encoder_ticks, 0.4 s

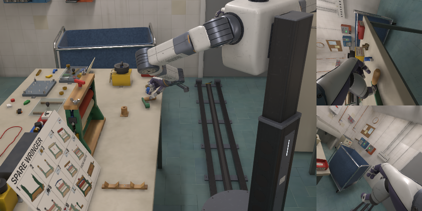R joints 65 89 -74 116 -155 34 -111, 574 -441 333, 49 -4 -87, 87 -8 50, 52, tips 15 13 124, 24 80 125, 7 80 125, -10 40 66, -22 39 59. L joints 62 22 -111 86 -1 -70 58, 592 112 34, 42 55 -72, -83 56 -6, 24, tips 14 -19 124, 15 -74 126, 6 -43 75, -10 -40 66, -22 -39 60. Torso joints 784. Base. Camera -774 1296 882, 66 -60 -45, -68 -74 -2
2784,3061,1204,3364,287,2435,788,52,15,13,124,24,80,125,7,80,125,-10,40,66,-22,39,59,2754,2296,788,3032,2038,1250,2711,24,14,-19,124,15,-74,126,6,-43,75,-10,-40,66,-22,-39,60,784,0,0,2048

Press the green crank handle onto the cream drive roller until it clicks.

2783,3061,1204,3364,287,2434,788,52,15,13,124,24,81,125,7,81,125,-10,40,66,-22,39,59,2735,2270,781,2983,2025,1270,2727,24,15,-19,124,16,-74,125,6,-43,75,-10,-40,66,-21,-39,60,785,0,0,2048
